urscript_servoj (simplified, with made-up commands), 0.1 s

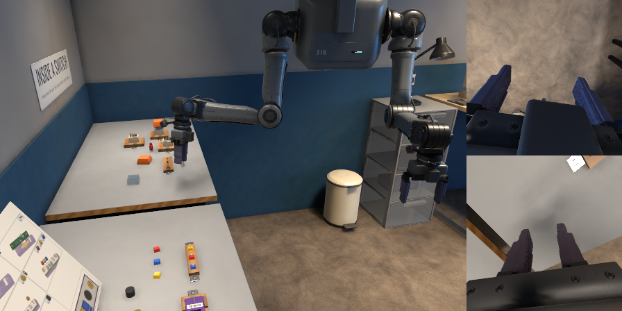R joints 17 -2 90 104 -50 -100 -118, 222 -615 97, 16 -8 -98, -96 22 -17, 38. L joints 11 -1 -7 91 1 -103 6, 495 194 89, 0 0 -100, 0 -100 0, 94. Torso joints 593. Base. Camera 1476 -327 643, -92 -6 -39, -6 100 -2
right: servoj([0.2987, -0.0365, 1.5671, 1.8066, -0.8758, -1.7500, -2.0597])
right: rq_move(153)
left: servoj([0.2001, -0.0198, -0.1199, 1.5904, 0.0234, -1.7909, 0.0986])
left: rq_move(0)
set_torso([0.593])
set_base([0.000, 0.000, 0.0000])

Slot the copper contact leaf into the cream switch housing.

right: servoj([0.3017, 0.0777, 1.6682, 1.7113, -0.9343, -1.7845, -2.2565])
left: servoj([0.2000, -0.0193, -0.1207, 1.5900, 0.0235, -1.7911, 0.0993])
set_base([0.000, 0.000, 0.0001])
